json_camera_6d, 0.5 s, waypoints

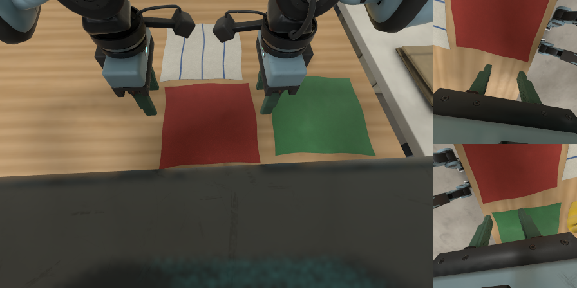R 95 -94 388, 1 40 91, -5 -91 40, 50. L -126 -91 382, 0 40 91, 5 91 -40, 50. Base. Head -3 66. Camera 1302, 0 -41 -91
{"right": {"position": [0.095, -0.094, 0.388], "rotation": [-0.999, 0.049, -0.013, -0.050, -0.914, 0.404], "gripper": 0.050}, "left": {"position": [-0.126, -0.091, 0.382], "rotation": [0.999, -0.047, 0.024, 0.053, 0.914, -0.403], "gripper": 0.050}, "base": [0.000, 0.000, 0.000], "head": [-0.050, 1.149]}

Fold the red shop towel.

{"right": {"position": [0.094, -0.094, 0.413], "rotation": [-0.999, 0.048, -0.012, -0.049, -0.914, 0.403], "gripper": 0.040}, "left": {"position": [-0.128, -0.088, 0.406], "rotation": [0.999, -0.049, 0.022, 0.053, 0.914, -0.403], "gripper": 0.040}, "base": [0.000, 0.000, 0.000], "head": [-0.050, 1.149]}
